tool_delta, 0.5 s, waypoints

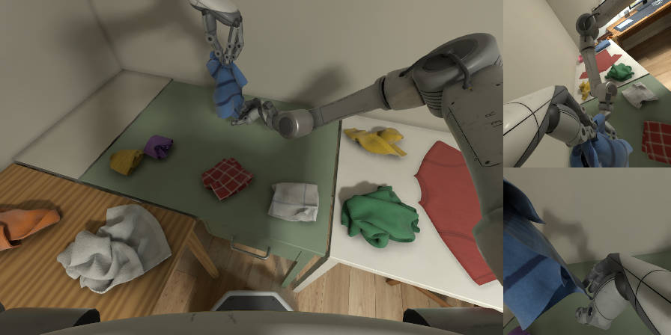R -55 499 586, -88 47 10, 11 0 99, 36, tips 14 24 134, 25 77 136, 6 76 136, -11 77 131. L -65 276 548, 0 100 -1, -100 0 4, 0, tips 17 -44 135, 25 -53 135, 10 -58 136, -11 -52 131. Base. Head 0 53. Camera 1394, 0 81 59, 100 0 0

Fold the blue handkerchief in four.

R502503506500500500499t500500500i500501499m500500500r500501501 L500500500t506459478i494522488m496515492r500500499 B500500500 E500500
